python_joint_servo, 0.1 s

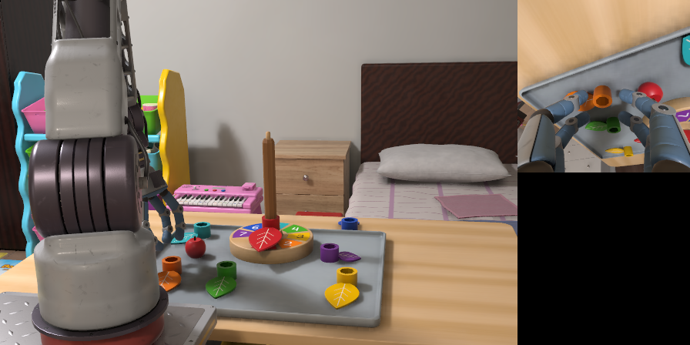R joints -20 33 122 -25 39 60, 686 74 70, -10 -31 -94, 95 -32 1, 44, tips 18 -30 147, 18 30 147, -18 30 147, -18 -30 146. Torso joints 417. Base. Camera -424 -379 504, 94 21 -25, 21 -98 -3
arm.servo_j([-0.341, 0.572, 2.136, -0.430, 0.685, 1.039])
arm.gripper.move(0.044)
arm.move_thumb(0.018, -0.030, 0.147)
arm.move_index(0.018, 0.030, 0.147)
arm.move_middle(-0.018, 0.030, 0.147)
arm.move_ring(-0.018, -0.030, 0.146)
torso.move(0.417)
base.move(0.000, 0.000, 0.000)

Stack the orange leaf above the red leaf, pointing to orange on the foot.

arm.servo_j([-0.339, 0.577, 2.136, -0.431, 0.680, 1.040])
arm.move_thumb(0.018, -0.029, 0.147)
